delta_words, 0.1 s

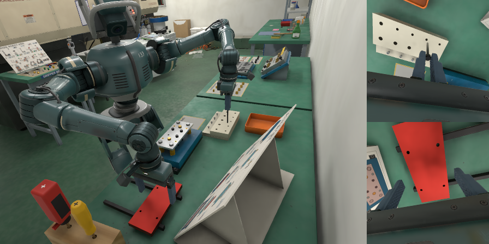R -123 500 422, 0 100 1, -90 0 44, 100. L 156 425 802, 0 100 0, -33 0 -94, 11. Base. Camera 565, -4 52 85, 100 9 0

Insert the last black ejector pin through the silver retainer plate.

R right 0 L left 32 up 28 near 14 tipaway 0 close 3 B500500500
